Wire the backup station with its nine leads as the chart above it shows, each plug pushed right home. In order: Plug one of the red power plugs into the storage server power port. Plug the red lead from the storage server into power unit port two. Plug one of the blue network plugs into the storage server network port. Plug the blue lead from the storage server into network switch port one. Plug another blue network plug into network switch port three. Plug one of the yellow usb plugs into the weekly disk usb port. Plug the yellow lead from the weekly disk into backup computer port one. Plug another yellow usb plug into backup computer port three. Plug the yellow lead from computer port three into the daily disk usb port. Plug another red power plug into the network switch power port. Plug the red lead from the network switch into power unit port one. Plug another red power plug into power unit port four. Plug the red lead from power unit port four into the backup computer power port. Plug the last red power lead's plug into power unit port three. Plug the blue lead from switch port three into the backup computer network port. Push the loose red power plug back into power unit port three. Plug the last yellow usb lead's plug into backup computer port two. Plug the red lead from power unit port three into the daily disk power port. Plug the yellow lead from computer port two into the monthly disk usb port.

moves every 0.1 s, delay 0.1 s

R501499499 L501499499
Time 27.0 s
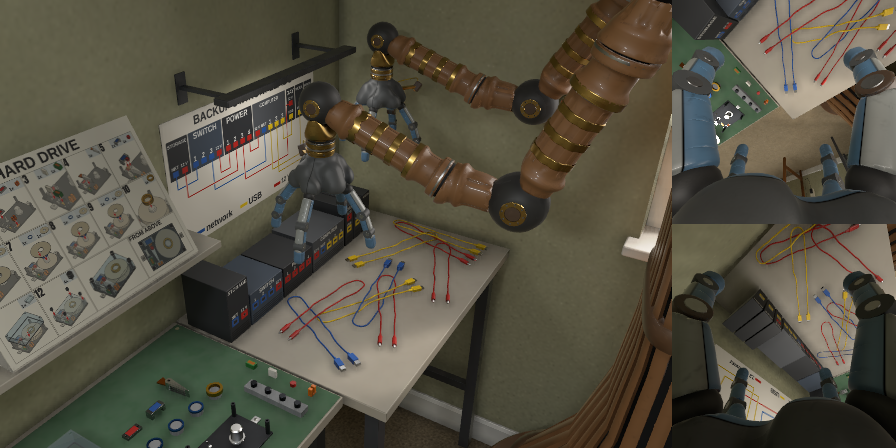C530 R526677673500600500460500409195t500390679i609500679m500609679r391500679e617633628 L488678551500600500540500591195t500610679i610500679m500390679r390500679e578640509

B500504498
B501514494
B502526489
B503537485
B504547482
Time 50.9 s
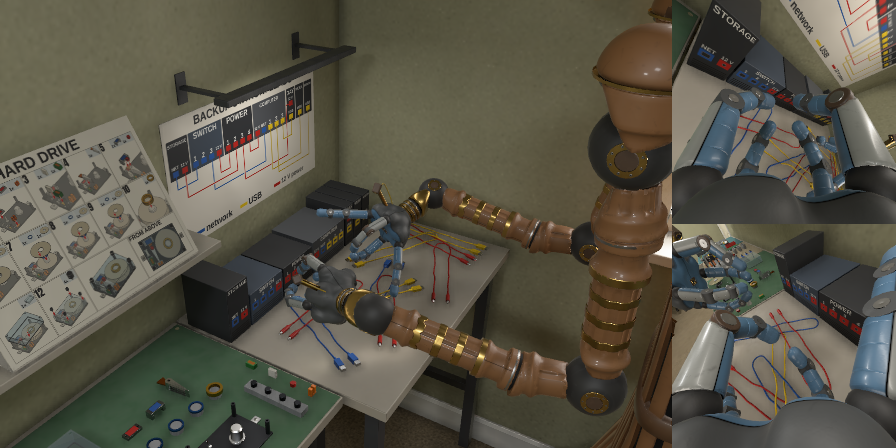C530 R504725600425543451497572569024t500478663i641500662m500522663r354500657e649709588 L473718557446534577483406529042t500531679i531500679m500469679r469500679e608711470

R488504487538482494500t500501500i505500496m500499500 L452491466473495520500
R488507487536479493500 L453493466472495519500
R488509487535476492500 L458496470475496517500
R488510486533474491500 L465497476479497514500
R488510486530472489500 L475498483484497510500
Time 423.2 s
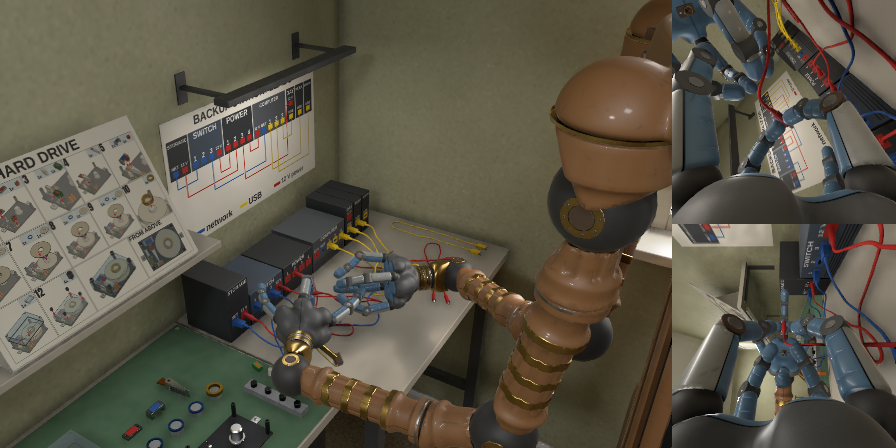C530 R497724565402498483511571430032t500474679i526500679m501526679r474500679e608695486 L481724561510500599500600500002t500511662i616500677m499489661r385500677e564709440

R482499487t500501499i497500498m499498499r503500498
R485498491t500507497i490500495m499490495r511500495
R491498496t500501500i498500499m499498499r502500499
R495499499t500505498i492500497m499492497r507500497
Rt500508496i488500494m499488494r512500494
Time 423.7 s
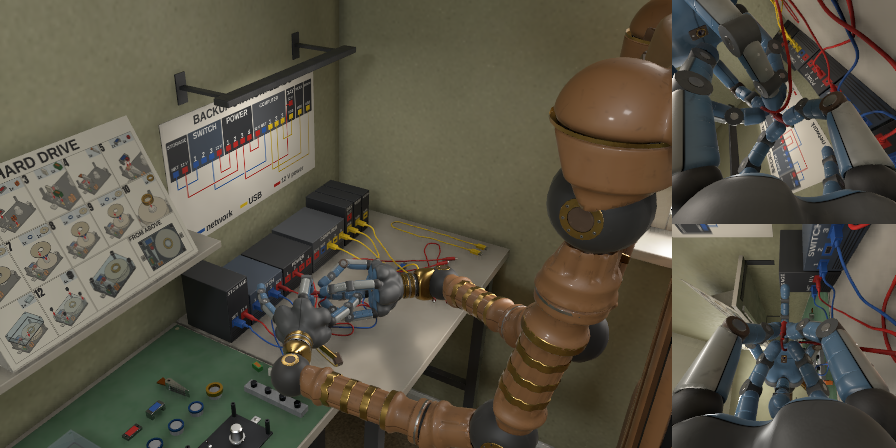C530 R489724560401498483510571430020t500479677i518500676m501519677r482500676e605693484 L480724561510500599500600500002t500511661i616500677m499489661r385500677e564710440

R500499500t500510495i485500492m499485492r515500492
Rt500496503i506500504m499505503r495500503
Rt500496505i511501506m499505506r491501505
Rt500497504
Rt500503501m499500502
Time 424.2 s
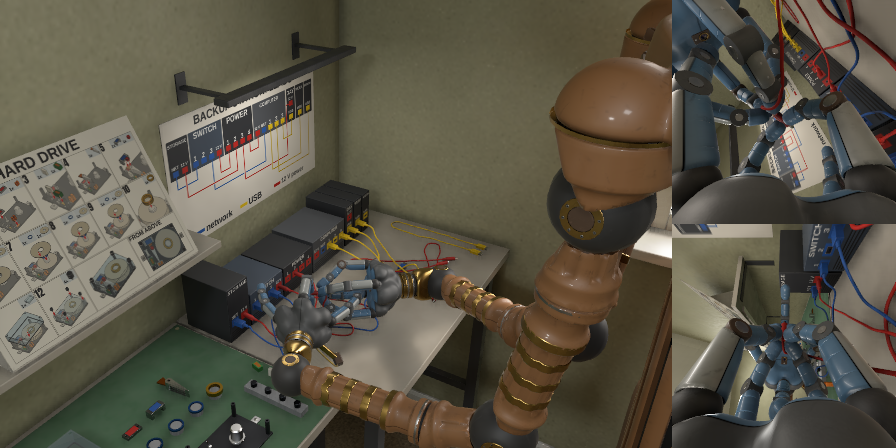C530 R488724560401498483510571430017t500481678i518500677m501517678r481500678e605693484 L481724561510500599500600500002t500511661i616500677m500489661r385500677e564710440

Rt500505500i502500501m499496501
Rt500505500m500496500
Rt500505500m500496500
Rt500505500m500495500
Rt500505500m499495500
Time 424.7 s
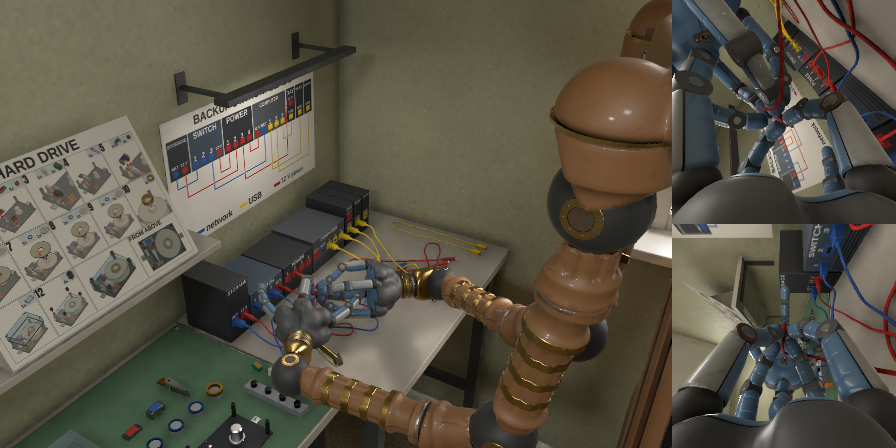C530 R488724560401498483510571430005t500488679i521500679m501513679r479500679e605693484 L481724561510500599500600500002t500511661i616500677m499489661r385500677e564710440

Rt500500499m499497500
Rt500507496i489500496m499490494r511500496
Rt500514491i480500489m499480486r520500489 Lt500488491m502521482
Rt500519488i474500484m499473481r526500484
Rt500518489i480500487m499474482r521500486
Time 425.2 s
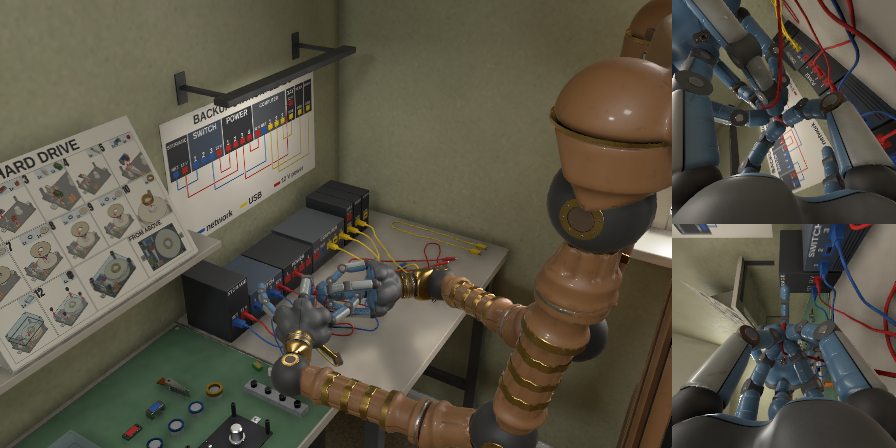C530 R488724560401498483510571430000t500491678i513500675m501510678r485500676e605693484 L481724561510500599501600500002t500511661i616500677m500489661r385500677e564710440

hold
Ri483500489r520499487
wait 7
Lt500494496m501511491
Lt500501500m500501500
Lm500499500
Lt500502500m500499500
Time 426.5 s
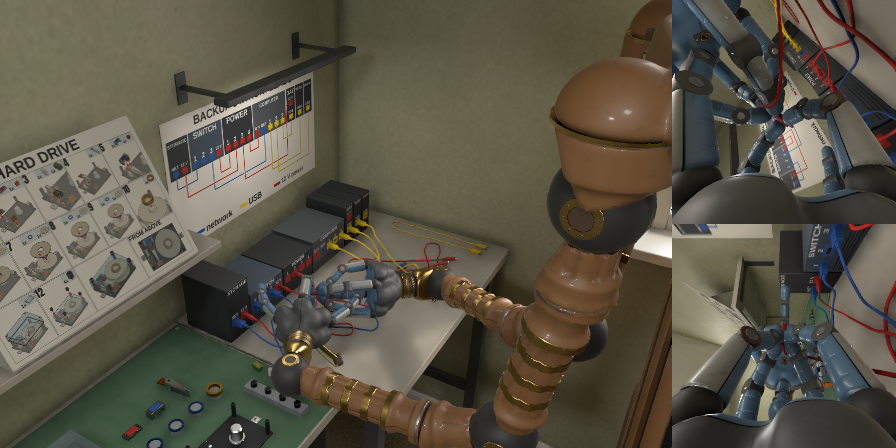C530 R488724560401498483510571430000t500491678i511500674m501510678r486501676e605693484 L481724561510500599501600500004t500513662i616500677m500488662r385500677e564710440

Lt500502499m500498499
Lt500503500i502500499m500497500r498500499
Lt500509501i515500492m500491501r486500493
Li522500487m500489501r483500491
Li522500486m500490501r479500488
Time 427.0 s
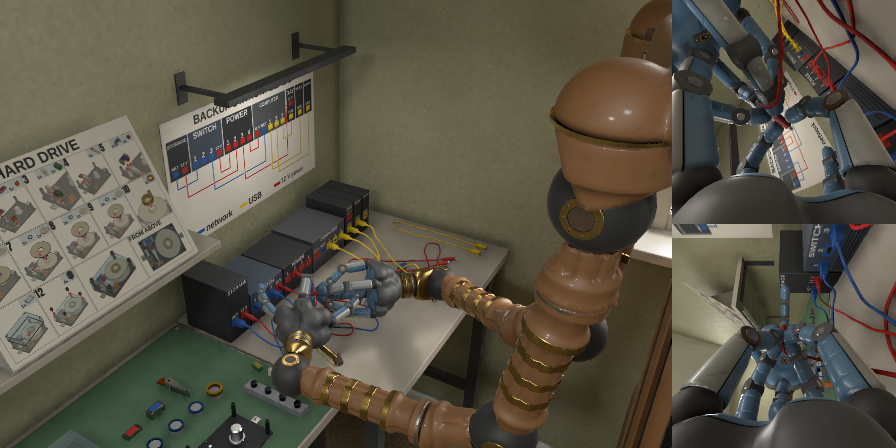C530 R488724559401498483510571430000t500491678i511500674m501510678r486501676e605693484 L481724561510500599500600500017t500519662i623500674m500482662r378500674e564710440

Li515500489m500497501r486500491
Li511500491r488500491
Li512500490r491500493
L502500497
L502500492i514500489m500501500
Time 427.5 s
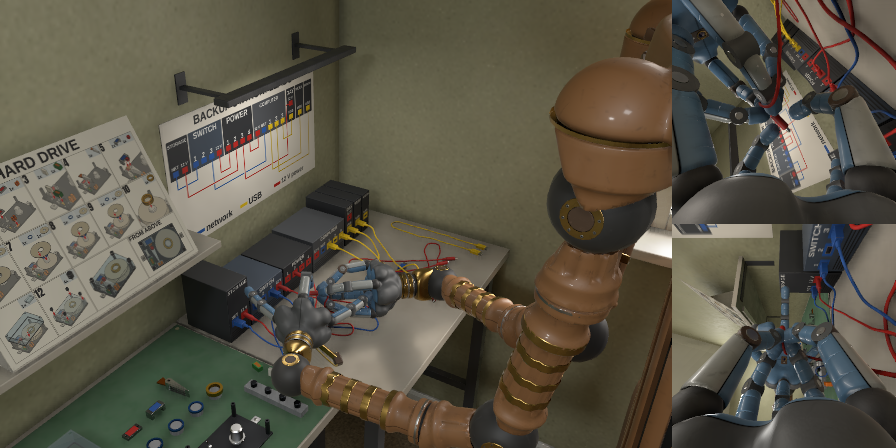C530 R488724559401498484510571430000t500491678i511500674m501510678r486501676e605693484 L480724561509500600500600500026t500523662i637500665m500477663r356500659e564710440

R500499502502500500500 L501498485i515500487r499500499
R500500505506501498500 L500496477498500499500i514500487
R499501509512503496500 L498491471495498496500i510500490
R499501514518505495500 L495485469491495490500i502500498
R500502517523506493500 L494482474488493484500i499500501r498500498
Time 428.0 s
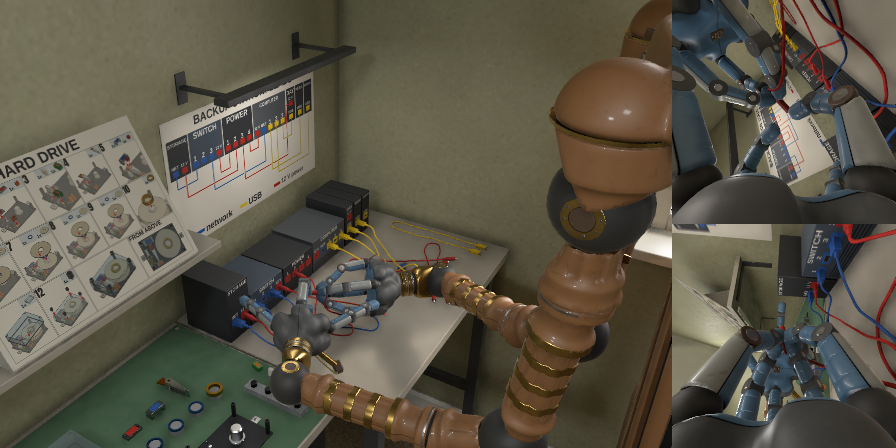C530 R488725562401504487511579440000t500491678i511500674m501510678r486501676e606694484 L479722549507506600506600494025t500523662i649500654m500478663r356500659e569711434

R499503518525507492500 L495481483487492479500i499500501
R499503520526508492500e502497493 L495480488488490476500i497500503
R499503520526508492500 L496483491490488474500r497500497
R499503519526508491500 L497485493492488471500
R499503519526509491500 L498485494494487470500
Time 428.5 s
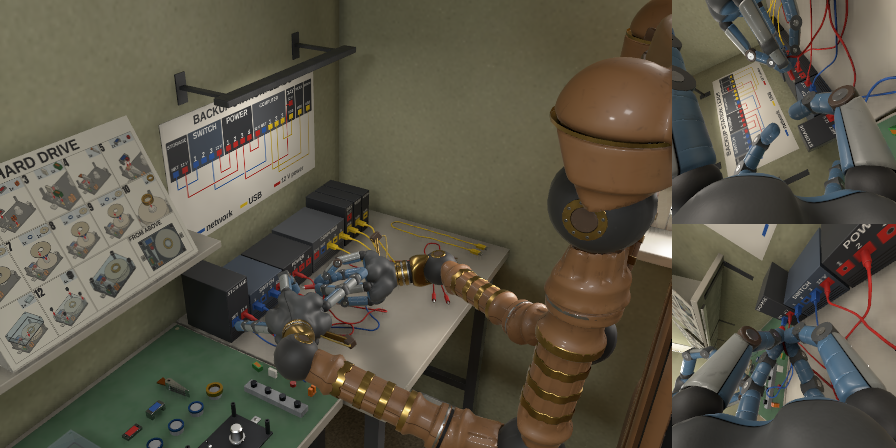C530 R486728574402521506520596482000t500491678i511500674m500510678r486500676e609693482 L475713540495527596551583479025t500523662i647500657m500478663r356500660e572711432

R498504518527509492500 L497485494494484470500
R498505519527508492500 L498486494494483470500
R497509519527508491500 L498486494496482470500
R495513519526509492500 L497487493497480470500
R492517519524508493500 L497488493497478470500
